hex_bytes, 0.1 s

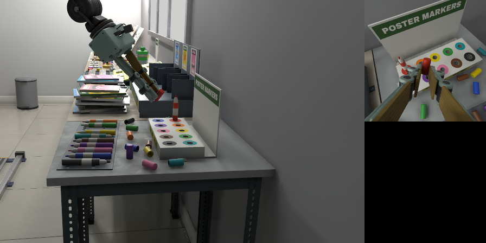R -88 243 1194, 65 75 -10, -33 17 -93, 18. Base. Camera 388, 1 27 96, 100 -4 0

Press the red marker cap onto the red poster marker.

8307898138368CC7AFFFF800800800
